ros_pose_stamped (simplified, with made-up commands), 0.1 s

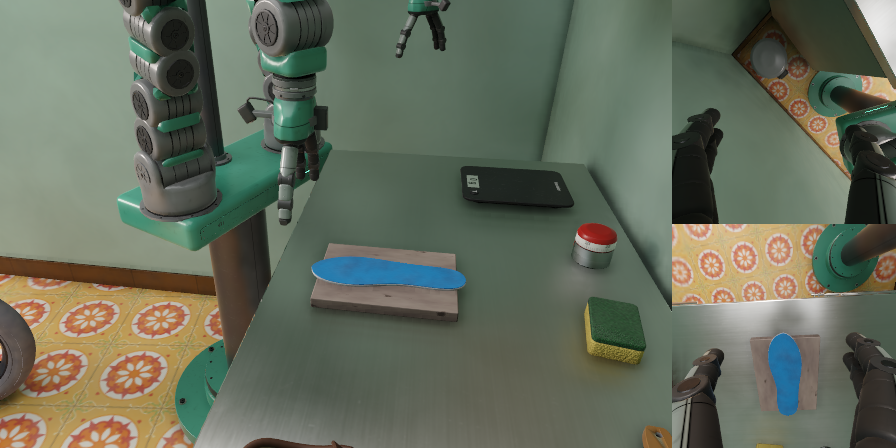R 497 -354 1067, -2 -1 -100, -39 92 0, 126, tips 0 -74 146, 12 72 146, -12 72 147. L 332 433 1119, 0 0 -100, -36 -93 0, 126, tips 0 75 145, 12 -74 147, -12 -74 147. Camera 932 -916 1421, -47 72 -50, 84 54 -1
right_pose: {position: {x: 0.4969, y: -0.3542, z: 1.0670}, orientation: {x: 0.200, y: -0.980, z: 0.004, w: 0.011}}
right_gripper: {position: 0.1261}
right_thumb: {thumb_x: 0.0000, thumb_y: -0.0740, thumb_z: 0.1459}
right_index: {index_x: 0.0115, index_y: 0.0721, index_z: 0.1464}
right_middle: {middle_x: -0.0115, middle_y: 0.0720, middle_z: 0.1468}
left_pose: {position: {x: 0.3317, y: 0.4327, z: 1.1187}, orientation: {x: 0.983, y: -0.185, z: 0.000, w: 0.000}}
left_gripper: {position: 0.1261}
left_thumb: {thumb_x: 0.0000, thumb_y: 0.0751, thumb_z: 0.1454}
left_index: {index_x: 0.0115, index_y: -0.0741, index_z: 0.1465}
left_middle: {middle_x: -0.0115, middle_y: -0.0741, middle_z: 0.1465}

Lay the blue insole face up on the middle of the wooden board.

right_pose: {position: {x: 0.4946, y: -0.3548, z: 1.0690}, orientation: {x: 0.200, y: -0.980, z: 0.003, w: 0.014}}
right_thumb: {thumb_x: 0.0000, thumb_y: -0.0732, thumb_z: 0.1457}
right_index: {index_x: 0.0115, index_y: 0.0717, index_z: 0.1468}
right_middle: {middle_x: -0.0115, middle_y: 0.0719, middle_z: 0.1471}
left_pose: {position: {x: 0.3318, y: 0.4328, z: 1.1186}, orientation: {x: 0.983, y: -0.185, z: 0.000, w: 0.000}}
